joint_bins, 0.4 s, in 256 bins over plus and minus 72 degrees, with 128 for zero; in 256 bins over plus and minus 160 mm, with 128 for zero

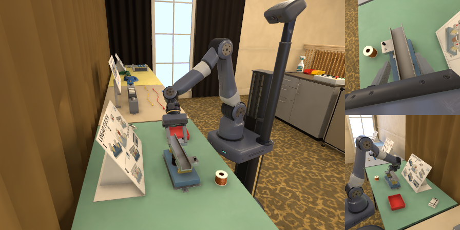R joints 3 27 95 50 58 75, 508 123 151, 18 64 -74, 96 -27 0, 62. Torso joints 492. Base. Camera 900 779 586, -45 -81 -38, -88 48 2

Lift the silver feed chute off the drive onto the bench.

128 134 131 133 122 120 143 128 128 128 128
